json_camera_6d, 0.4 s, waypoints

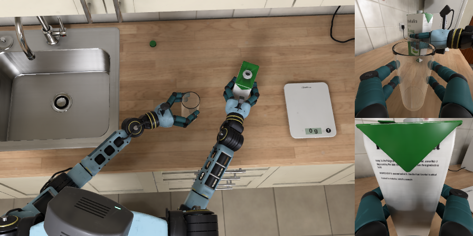R 234 -116 1413, 27 -84 47, 96 26 -9, 53, tips 19 -34 130, 19 36 131, -19 35 131, -19 -34 131. L 45 -42 1410, 89 -33 32, 43 85 -31, 57, tips 19 37 131, 19 -37 131, -19 -37 131, -19 36 131. Camera 1407, 0 -34 -94
{"right": {"position": [0.234, -0.116, 1.413], "rotation": [0.047, -0.477, -0.878, 0.961, 0.260, -0.090], "gripper": 0.053, "thumb": [0.019, -0.034, 0.130], "index": [0.019, 0.036, 0.131], "middle": [-0.019, 0.035, 0.131], "ring": [-0.019, -0.034, 0.131]}, "left": {"position": [0.045, -0.042, 1.410], "rotation": [0.172, -0.412, -0.895, 0.429, 0.849, -0.308], "gripper": 0.057, "thumb": [0.019, 0.037, 0.131], "index": [0.019, -0.037, 0.131], "middle": [-0.019, -0.037, 0.131], "ring": [-0.019, 0.036, 0.131]}}

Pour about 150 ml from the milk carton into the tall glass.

{"right": {"position": [0.233, -0.126, 1.382], "rotation": [0.022, -0.481, -0.876, 0.981, 0.180, -0.074], "gripper": 0.038, "thumb": [0.019, -0.010, 0.124], "index": [0.019, -0.001, 0.119], "middle": [-0.019, -0.002, 0.119], "ring": [-0.019, 0.001, 0.119]}, "left": {"position": [0.045, -0.041, 1.410], "rotation": [0.171, -0.412, -0.895, 0.429, 0.849, -0.309], "gripper": 0.042, "thumb": [0.019, 0.032, 0.130], "index": [0.019, -0.031, 0.131], "middle": [-0.019, -0.030, 0.130], "ring": [-0.019, 0.030, 0.131]}}
